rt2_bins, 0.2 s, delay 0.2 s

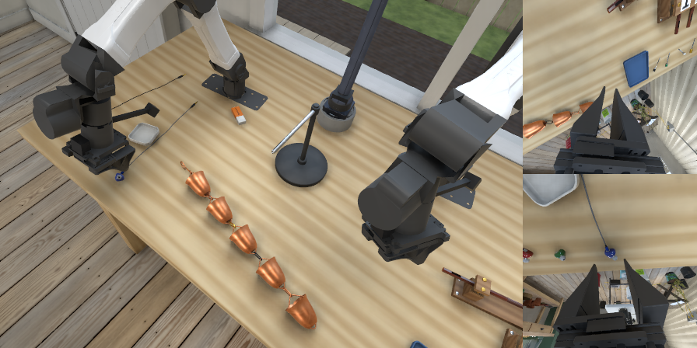R 458 -355 53, 26 -6 -96, 3 100 -6, 45. L 380 272 163, 25 27 -93, 61 70 37, 16. Camera 700 129 672, -52 -25 -82, -51 86 5

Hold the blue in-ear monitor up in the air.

0 128 128 126 128 129 129 109 128 127 128 129 128 126 201
